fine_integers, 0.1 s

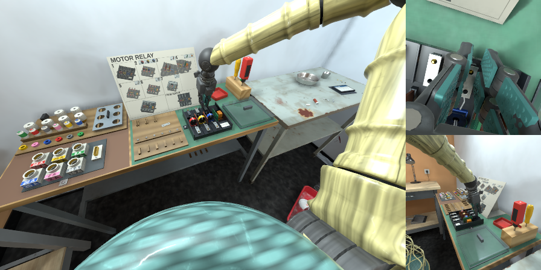R 730 -159 63, 24 4 -97, 15 -99 0, 13. Camera 127 -18 482, 66 -15 -74, -22 -98 0
73003,-15867,6337,-30884,-2318,-3758,1335

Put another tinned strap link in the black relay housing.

73019,-15899,5709,-30891,-2278,-3761,0
